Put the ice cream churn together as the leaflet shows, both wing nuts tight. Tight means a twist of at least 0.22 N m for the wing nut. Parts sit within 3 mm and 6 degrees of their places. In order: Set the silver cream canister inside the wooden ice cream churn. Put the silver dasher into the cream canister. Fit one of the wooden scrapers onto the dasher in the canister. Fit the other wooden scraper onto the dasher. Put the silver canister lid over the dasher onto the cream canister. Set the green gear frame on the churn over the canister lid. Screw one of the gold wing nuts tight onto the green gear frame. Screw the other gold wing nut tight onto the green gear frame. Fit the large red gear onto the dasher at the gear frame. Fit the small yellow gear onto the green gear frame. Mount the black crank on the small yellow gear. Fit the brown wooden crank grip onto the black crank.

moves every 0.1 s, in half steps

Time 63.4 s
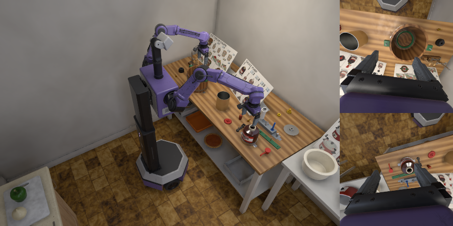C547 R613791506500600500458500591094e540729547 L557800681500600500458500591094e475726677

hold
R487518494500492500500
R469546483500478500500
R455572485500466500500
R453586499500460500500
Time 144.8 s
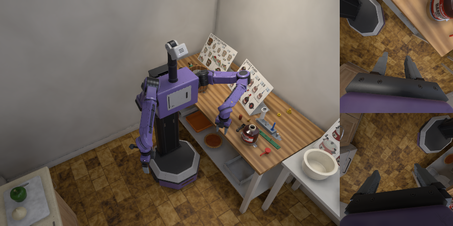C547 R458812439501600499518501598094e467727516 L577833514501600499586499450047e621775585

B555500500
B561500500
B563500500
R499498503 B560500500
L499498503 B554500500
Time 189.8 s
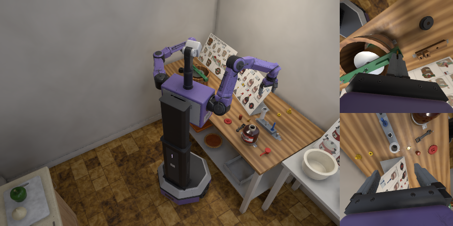C547 R667812589500600500403500475094e593726564 L537835723500600499527500596003e467786677

L498498501500644500500e503522501
L498498501502644499500
L498498501502644499500
L498498501500644500500e504524499
L498498501500644500500
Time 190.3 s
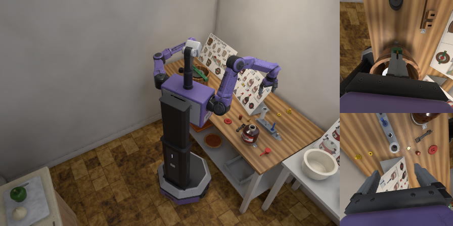C547 R667813589500600500403500475094e593726564 L537835723500600500597500526003e468790677

L498498501500644500500
L499498503500644500500e506526498
L499498503500644500500
L501498502500642500500
L500498500500642500500e506522498
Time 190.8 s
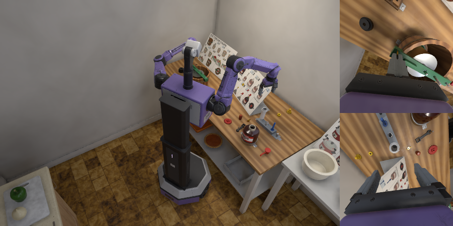C547 R667813589500600500403500475094e593726565 L537835723500600500571500429003e469795677

L500498500500644500500
L500498500500636500500e508526497
L500498500500598500500
hold
L500498500500518500500
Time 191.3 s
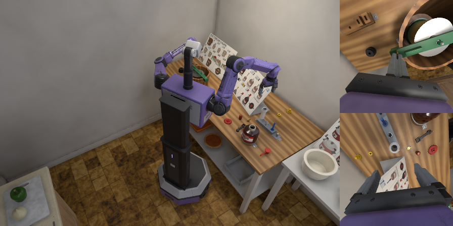C547 R667813589500600500403500475094e593726564 L537835723500600500496500400003e470799676

hold
L500498500500502500500
hold
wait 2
L500498500500500500540
L500498500500500500540
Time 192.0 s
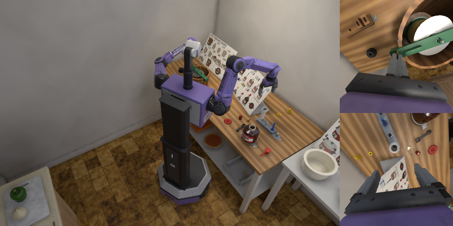C547 R667813589500600500403500475094e593726564 L537835723500600500494500400012e470799676

L500498500500500500535
hold
L500500500500474500500
L500500500500430500500
L500500500500390500500e494482502
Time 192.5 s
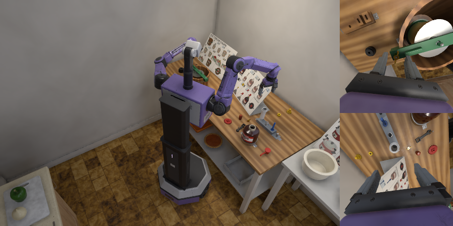C547 R667813589500600500403500475094e593726564 L537835723500600500507500400047e470798676

L500498500500366500500
L500500500500360500500e496484501
L500500500500356500500
L500500500500356500500
L500498500500356500500e492474501
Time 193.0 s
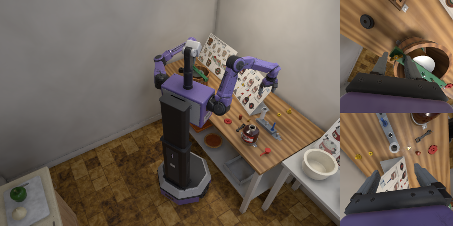C547 R667813589500600500403500475094e593726564 L537835723500600500588500452047e469793677

L498498501500358500500
L499498498500358500500e496484499
L500498500500356500500
L500500500500356500500
L500500500500356500500e496480499
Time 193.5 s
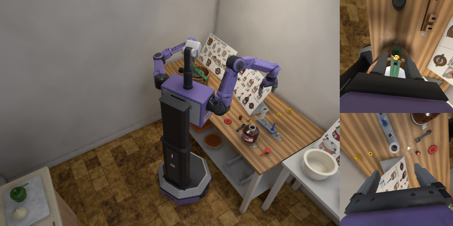C547 R667813589500600500403500475094e593726564 L537834723500600500586500552047e467789677

L500500500500358500500
L499500498500358500500
L500500500500356500500e497480499
L498500501500356500500
L500498500500356500500
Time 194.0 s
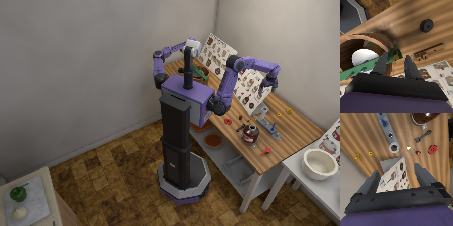C547 R667812589500600500403500475094e593726565 L537834723500600500499500600047e467784677

L500500500498356501500e501480497
L500498500500358500500
L500500500500358500500
L500498500500358500500e503474497
L499500498500356500500
